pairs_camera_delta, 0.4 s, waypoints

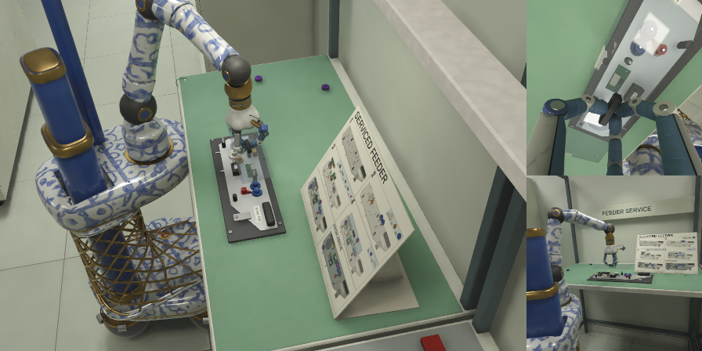R -48 -78 1603, 8 74 67, -98 18 -8, 10, tips 0 -18 132, 9 6 132, -8 6 131. Base. Camera 1093, -7 -74 -67

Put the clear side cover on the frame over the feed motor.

position x=-26 y=+25 z=+1 rotation rx=-0.4 ry=-0.6 rz=+0.2 grip=-10 thumb thumb_x=+0 thumb_y=+5 thumb_z=-3 index index_x=+0 index_y=-5 index_z=-1 middle middle_x=+0 middle_y=-4 middle_z=-1 | base forward=+0 left=+0 turn_left=+0.0
